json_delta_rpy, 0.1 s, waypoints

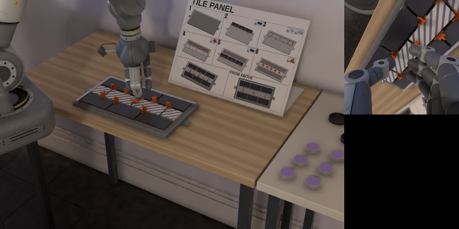R 473 28 96, 6 -2 -100, 58 82 2, 23, tips 0 -24 176, 30 22 178, 0 22 178, -30 22 178. Base. Camera -239 -1129 906, 49 67 -56, 80 -60 -2

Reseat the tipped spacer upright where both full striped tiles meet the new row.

{"arm": {"position": {"x": 2.9, "y": 20.9, "z": 0.0}, "rotation": {"roll": 0.7, "pitch": 1.5, "yaw": 29.0}, "thumb": {"thumb_x": 0.0, "thumb_y": 0.6, "thumb_z": -0.1}, "index": {"index_x": 0.0, "index_y": 0.2, "index_z": 0.0}, "middle": {"middle_x": 0.0, "middle_y": -0.4, "middle_z": 0.1}, "ring": {"ring_x": 0.0, "ring_y": -0.3, "ring_z": -0.5}}}
